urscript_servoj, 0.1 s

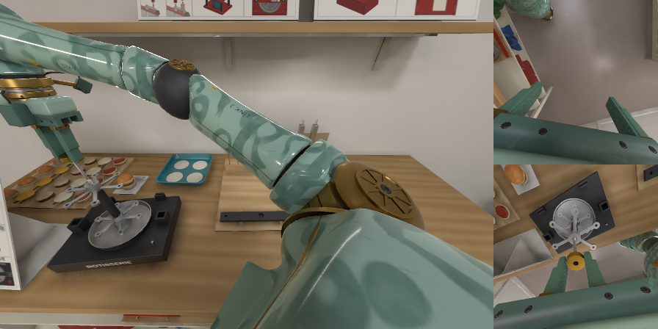R joints 113 12 -91 44 154 -129 -31, 589 -129 1224, -4 12 -99, -93 -37 0, 29. L joints 125 63 -97 50 149 -150 48, 450 601 1245, 0 0 -100, -1 100 0, 110. Torso joints 381. Base. Head -59 38. Camera 96 -74 1430, 40 -68 -61, -86 -51 0
servoj([1.9666, 0.2165, -1.5846, 0.7648, 2.6805, -2.2462, -0.5475]) # right
rq_move(189) # right
servoj([2.1732, 1.0967, -1.6890, 0.8709, 2.5968, -2.6151, 0.8337]) # left
rq_move(0) # left
set_torso([0.381])
set_base([0.000, 0.000, 0.0000])
set_head([-1.0332, 0.6602])

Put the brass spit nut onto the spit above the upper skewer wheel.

servoj([1.9541, 0.2281, -1.5810, 0.7900, 2.6595, -2.2253, -0.5506]) # right
rq_move(255) # right
servoj([2.1736, 1.0976, -1.6891, 0.8720, 2.5969, -2.6153, 0.8341]) # left
set_base([0.000, 0.000, -0.0003])
set_head([-1.0310, 0.6603])
